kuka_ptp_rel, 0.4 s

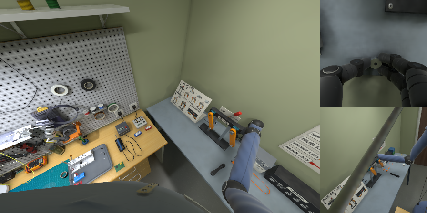R joints 21 8 19 77 4 -96 -77, 800 -525 20, 5 -3 -100, 61 80 1, 14, tips 0 -18 173, 15 19 175, -15 20 176. Torso joints 903. Base. Camera 132 20 959, 65 22 -73, 32 -95 0

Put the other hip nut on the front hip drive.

PTP_REL {A1 -0.54, A2 0.22, A3 -0.45, A4 4.38, A5 -0.39, A6 -2.28, A7 0.30}
GRIP(0.0)
SET_thumb({thumb_x 0.0, thumb_y 3.2, thumb_z -1.7})
SET_index({index_x 0.0, index_y -3.3, index_z -1.2})
SET_middle({middle_x 0.0, middle_y -3.1, middle_z -1.9})
